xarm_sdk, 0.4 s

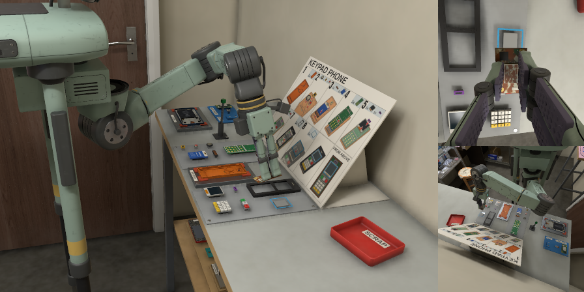R 524 -334 950, 20 -23 -95, -12 -97 21, 16. Base. Camera 26 -1089 1420, 40 81 -42, 90 -43 3
arm.set_servo_cartesian([523.7, -334.4, 950.4, 167.6, -13.1, -4.4])
arm.set_gripper_position(116)
base.move(0.0, 0.0, 0.0)

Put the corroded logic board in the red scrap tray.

arm.set_servo_cartesian([523.9, -333.3, 950.9, 167.5, -13.1, -4.4])
arm.set_gripper_position(88)
base.move(0.8, -44.6, 0.0)
